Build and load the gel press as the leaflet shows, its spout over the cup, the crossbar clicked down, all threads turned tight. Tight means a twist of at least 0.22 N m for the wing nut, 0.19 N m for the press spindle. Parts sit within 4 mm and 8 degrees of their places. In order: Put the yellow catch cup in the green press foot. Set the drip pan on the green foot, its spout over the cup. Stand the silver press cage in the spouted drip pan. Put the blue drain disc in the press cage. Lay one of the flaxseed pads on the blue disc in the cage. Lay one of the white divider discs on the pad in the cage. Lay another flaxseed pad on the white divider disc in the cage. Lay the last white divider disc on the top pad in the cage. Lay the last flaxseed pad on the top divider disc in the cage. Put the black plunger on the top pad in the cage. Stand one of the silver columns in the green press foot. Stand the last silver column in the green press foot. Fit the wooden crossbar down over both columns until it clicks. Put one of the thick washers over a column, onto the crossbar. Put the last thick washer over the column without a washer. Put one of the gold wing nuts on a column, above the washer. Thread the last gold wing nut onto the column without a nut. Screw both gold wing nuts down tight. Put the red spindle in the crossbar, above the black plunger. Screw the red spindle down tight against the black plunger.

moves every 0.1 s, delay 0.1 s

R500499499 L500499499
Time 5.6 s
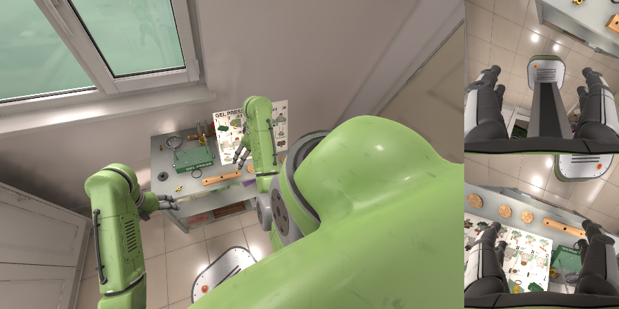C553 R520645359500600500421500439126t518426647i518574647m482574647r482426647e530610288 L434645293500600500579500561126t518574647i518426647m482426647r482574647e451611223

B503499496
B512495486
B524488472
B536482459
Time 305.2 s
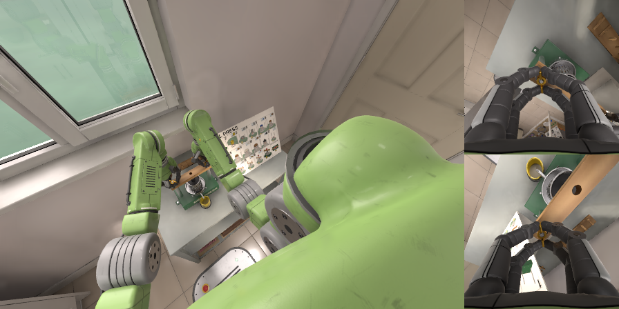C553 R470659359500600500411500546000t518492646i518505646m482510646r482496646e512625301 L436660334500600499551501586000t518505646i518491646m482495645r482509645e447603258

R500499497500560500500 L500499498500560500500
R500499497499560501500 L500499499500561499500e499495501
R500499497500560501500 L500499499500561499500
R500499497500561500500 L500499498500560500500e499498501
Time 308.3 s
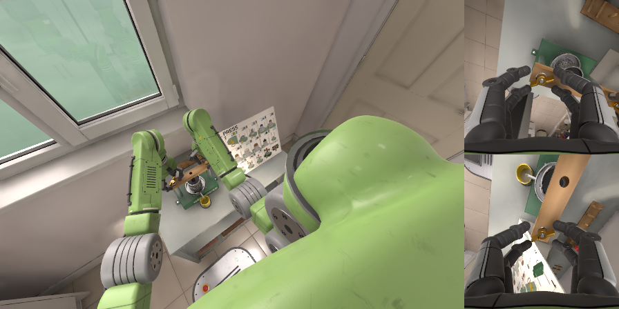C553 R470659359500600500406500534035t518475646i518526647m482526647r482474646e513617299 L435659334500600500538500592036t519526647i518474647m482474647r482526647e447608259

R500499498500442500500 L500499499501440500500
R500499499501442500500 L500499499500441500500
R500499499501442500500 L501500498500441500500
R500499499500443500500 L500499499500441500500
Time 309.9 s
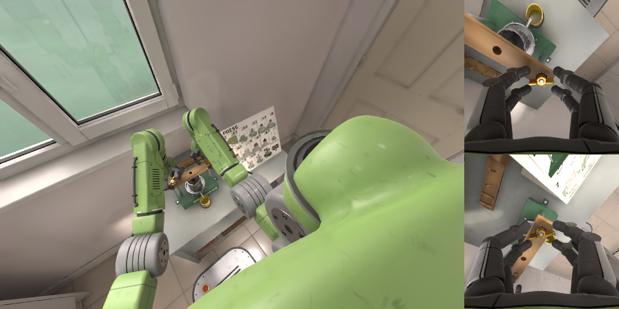C553 R470658359500600500600500491035t518475646i518526647m482526647r482474646e514608297 L435658335500600500495500400036t519526647i518474647m482474647r482526647e447619262

R501499499500442500500 L500499498500440500500
R500499499500442500500e500500501 L500499499500441500500e499502501
R500499498500443500500 L500499499500442501500
R500499499500447500500 L500499499500445501500
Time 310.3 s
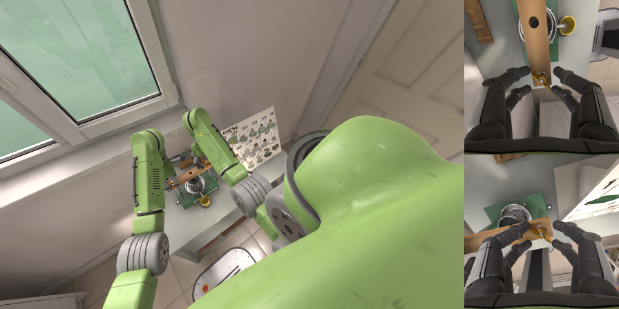C553 R470658359500600500581500559035t518475646i518526647m482526647r482474646e514608297 L435658335500600499564499423036t519526647i518474647m482474647r482526647e446619262

R500499499500451500500 L500499498501449500500
R500500499500463500500 L500499498501464500500
R500500498500481501500e501492499 L500500498500483500500
R500499498 L500499499
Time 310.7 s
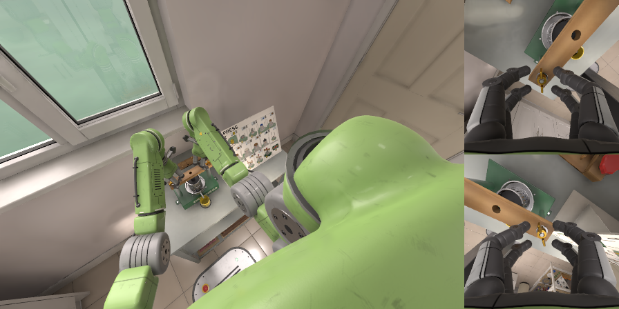C553 R470658359500600500533500594035t518475646i518526647m482526647r482474646e515604297 L435658334500600500596500474036t519526647i518474647m482474647r482526647e446623263

hold
L500499499500500500500
hold
hold
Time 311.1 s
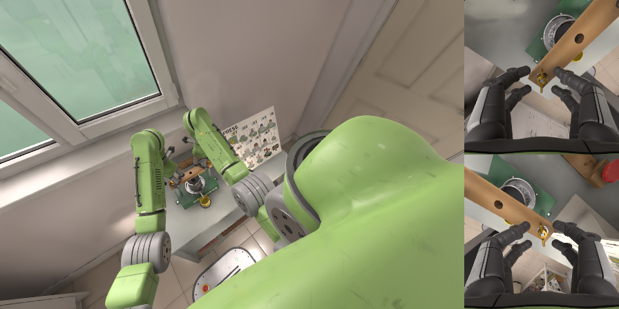C553 R470658359499600500532500595035t518475646i518526647m482526647r482474646e515604297 L435659335500600500597500475036t519526647i518474647m482474647r482526647e446623263

hold
R500499499500501500500t500505500i500495500m500495500r500505500 L500499498500501500500t500495500i500506500m500505500r500494500
Re499504502 L500499498500502500500
Ri500495500m500495500 Lt500495500i500506500m500505500r500494500
R500500499501499500500t500505500i500495500m500495500r500505500 L500499498500499500500t500495500i500506500m500505500r500494500
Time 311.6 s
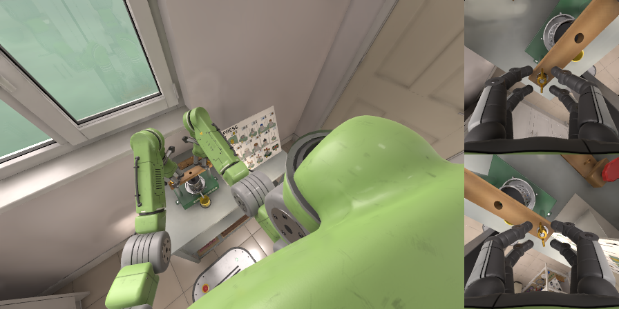C553 R470658359499600500533501594026t518479646i518521647m482521647r482478646e515604297 L435658334500600499596500473025t519521647i518480647m482479647r482521647e446623263

R500499499501500500500i500495500m500495500r500505500 L500499498500499500500t500495500i500506500m500505500r500494500
R500499498500501500500t500504500i500495500m500495500r500505500 L500499498500501500500t500495500i500506500m500505500r500494500
R500499498500503500500t500504500i500495500m500495500r500505500 L500499499501503500500t500495500i500506500m500505500r500494500
R500499499500503500500t500504500i500495500m500495500r500505500 L500499499501504500500t500495500i500506500m500505500r500494500
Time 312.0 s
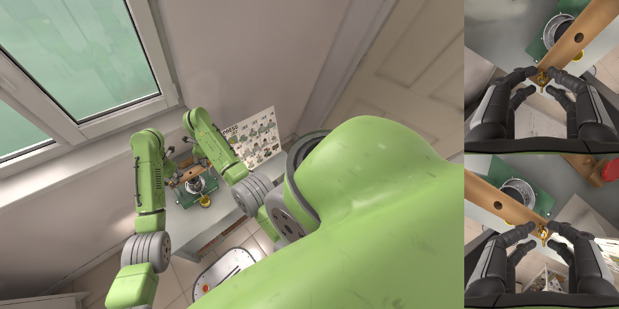C553 R470658359499600500534500594016t518484646i518516647m482516647r482484647e515604297 L435658334500600500596500472013t519515647i518486647m482484647r482514647e446623263

R500499499500505500500t500504500i500495500m500495500r500505500 L500499499500505500500t500495500i500506500m500506500r500494500
R500499499500508500500t500504500i500494500m500495500r500505500 L500500498500507500500t500495500i500506500m500506500r500494500
R500499498500515500500t500504500i500494500m500499500r500505500 L500500498500515500500t500495500i500506500m500506500r500498499
R500500498500523500500t500499500i500494500r500505500 L500499498500524500500t500495500i500501499m500506500
